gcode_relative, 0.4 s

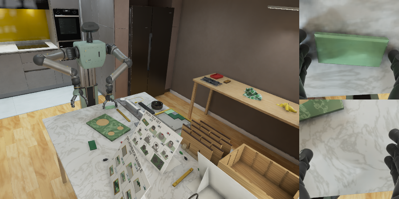R 486 -319 155, 42 -9 -90, -1 -100 9, 114, tips 0 -67 145, 23 65 146, 0 65 147, -23 65 146. L 456 6 16, 0 2 -100, -22 -97 -2, 122, tips 0 71 144, 23 -69 146, 0 -69 147, -23 -69 147. Base. Camera 2059 -820 1080, -67 57 -47, 62 78 7

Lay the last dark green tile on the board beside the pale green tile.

T1 G91 G1 X-0.2 Y0.3 Z0.2 A0.0 B0.0 C0.0 S113.3
T2 G91 G1 X0.1 Y0.1 Z-0.5 A0.0 B0.0 C0.0 S111.9
T2 M100 (thumb) 0.0 -6.4 0.7
T2 M100 (index) 0.0 5.9 -0.1
T2 M100 (middle) 0.0 5.5 0.8
T2 M100 (ring) 0.0 4.5 0.5
